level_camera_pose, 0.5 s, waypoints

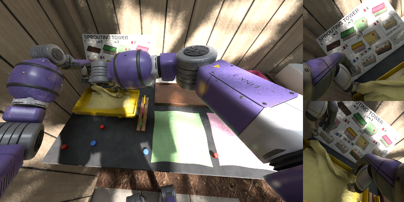R -171 405 391, 0 100 0, 11 0 99, 33, tips 15 23 125, 21 70 125, 4 70 125, -12 70 122. L -344 368 472, 0 100 7, -10 7 -99, 33, tips 15 -23 124, 21 -70 125, 4 -70 125, -13 -71 121. Base. Camera 482, 0 78 63, 100 0 0
R457601348500600500511500599033t500500500i500500500m500500500r500500500 L414592368500600507490507401033t500500500i500500500m500500500r500500500 B500500500

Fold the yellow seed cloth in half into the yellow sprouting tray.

R463604343500600503507497600033m500501500r499500500 L413601345500600504492504400033t500501500i500499500m500501500r500501500
